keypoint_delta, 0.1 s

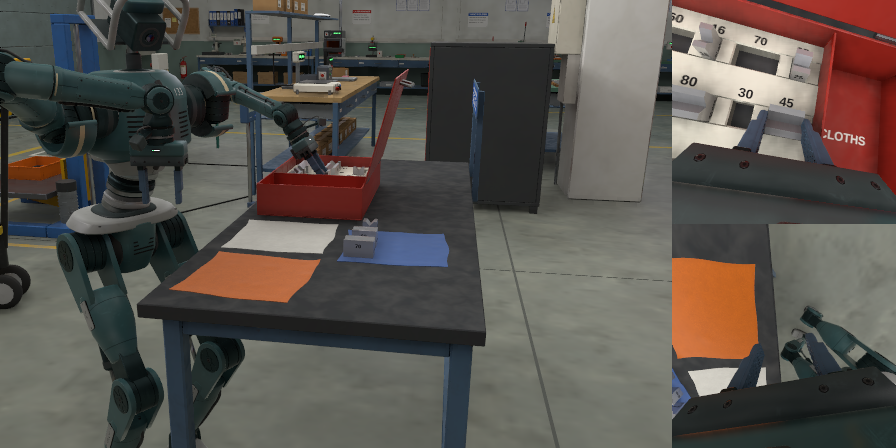R -370 341 1357, 0 100 0, -100 0 0, 59. L -39 415 1983, 55 83 -10, -17 0 -98, 45. Base. Camera 503, 0 28 96, 100 -1 0

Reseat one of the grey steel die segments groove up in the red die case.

R500500500 L500499500502501510499500490 B500500500
